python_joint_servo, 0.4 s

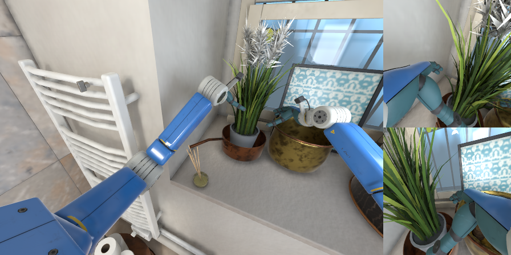R joints 58 37 -27 67 -121 49 -120, 808 -135 1153, 25 75 -62, 95 -32 0, 96, tips 15 -25 116, 21 118 117, 4 119 118. L joints 60 17 -16 83 14 -75 89, 776 37 1221, 49 -62 -62, -79 -62 0, 96, tips 15 31 112, 21 -124 111, 4 -125 113. Torso joints 686. Base. Camera 140 26 1496, 79 25 -55, 30 -95 0
right.servo_j([1.020, 0.649, -0.470, 1.169, -2.104, 0.860, -2.102])
right.gripper.move(0.096)
right.move_thumb(0.015, -0.025, 0.116)
right.move_index(0.021, 0.118, 0.117)
right.move_middle(0.004, 0.119, 0.118)
left.servo_j([1.040, 0.296, -0.286, 1.452, 0.239, -1.316, 1.561])
left.gripper.move(0.096)
left.move_thumb(0.015, 0.031, 0.112)
left.move_index(0.021, -0.124, 0.111)
left.move_middle(0.004, -0.125, 0.113)
torso.move(0.686)
base.move(0.000, 0.000, 0.000)

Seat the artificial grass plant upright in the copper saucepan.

right.servo_j([0.951, 0.730, -0.449, 1.328, -2.102, 0.901, -2.035])
right.move_index(0.021, 0.117, 0.117)
left.servo_j([0.997, 0.314, -0.273, 1.597, 0.245, -1.418, 1.570])
left.move_thumb(0.014, 0.031, 0.111)
left.move_index(0.021, -0.125, 0.111)
